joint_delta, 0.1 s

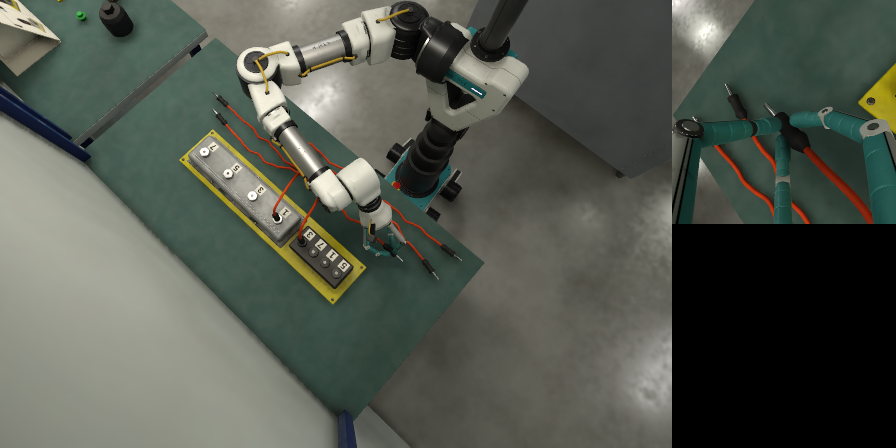R joints 97 36 -94 110 -85 55 -22, 471 98 92, 10 54 -84, 10 -84 -53, 11, tips 0 -9 196, 13 6 198, -11 5 198. Torso joints 305. Camera 716 91 1141, -19 -15 -97, -61 79 0

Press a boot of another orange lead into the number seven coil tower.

R578457488473515608483502t500512496i470488487m528487486
